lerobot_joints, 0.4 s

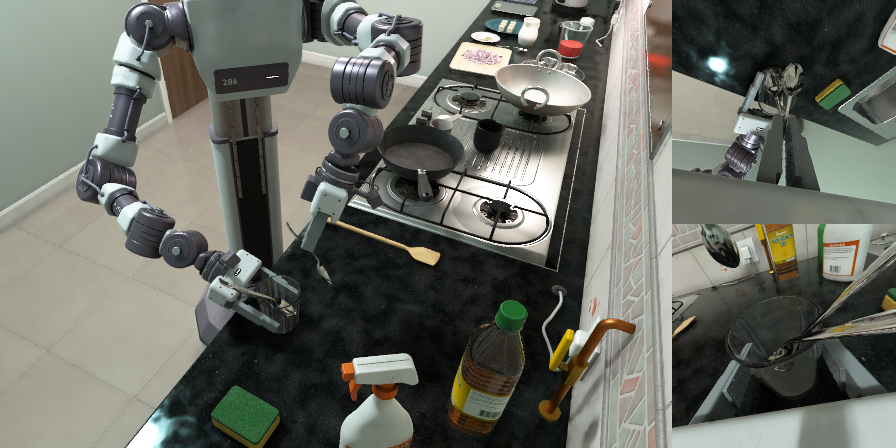R joints 32 29 -34 85 -34 -8 -140, 665 -72 46, 64 69 -34, 74 -68 0, 77. L joints 99 8 -91 54 -70 17 27, 658 -27 186, 13 -42 -90, 89 -35 29, 6. Torso joints 797. Camera 1248 -202 775, -71 28 -65, 34 94 3
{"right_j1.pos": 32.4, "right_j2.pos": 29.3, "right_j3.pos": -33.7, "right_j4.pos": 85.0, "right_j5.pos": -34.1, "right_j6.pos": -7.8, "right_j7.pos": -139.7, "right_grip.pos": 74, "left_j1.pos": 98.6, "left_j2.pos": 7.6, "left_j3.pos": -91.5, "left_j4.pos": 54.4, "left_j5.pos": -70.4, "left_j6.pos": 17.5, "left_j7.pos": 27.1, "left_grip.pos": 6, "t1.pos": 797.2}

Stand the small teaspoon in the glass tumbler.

{"right_j1.pos": 32.5, "right_j2.pos": 29.3, "right_j3.pos": -33.8, "right_j4.pos": 84.8, "right_j5.pos": -34.3, "right_j6.pos": -8.0, "right_j7.pos": -139.6, "right_grip.pos": 64, "left_j1.pos": 97.0, "left_j2.pos": 3.1, "left_j3.pos": -87.5, "left_j4.pos": 44.6, "left_j5.pos": -71.6, "left_j6.pos": 20.7, "left_j7.pos": 38.5, "left_grip.pos": 0, "t1.pos": 797.1}
